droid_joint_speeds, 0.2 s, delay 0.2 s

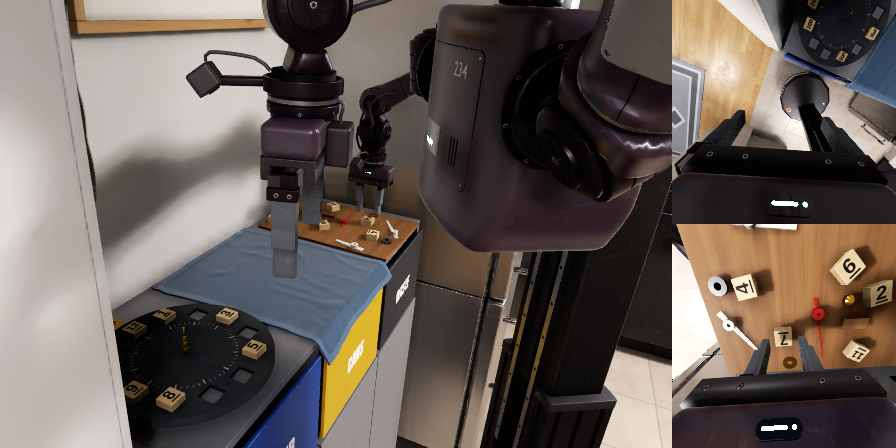R joints 82 131 -115 99 -59 0 1, 83 -614 54, 0 0 -100, 84 -55 0, 40. L joints 148 46 -116 135 -75 40 159, 328 158 342, 0 0 -100, -28 -96 0, 110. Torso joints 868. Base. Camera 365 605 553, -14 -90 -40, -99 14 5

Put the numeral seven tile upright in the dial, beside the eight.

[0.04, -0.06, -0.14, -0.06, 0.11, -0.01, 0.00, 0.64, 0.00, 0.01, 0.00, 0.00, 0.00, 0.00, 0.00, 0.00, 0.000, 0.000, 0.000, 0.00]
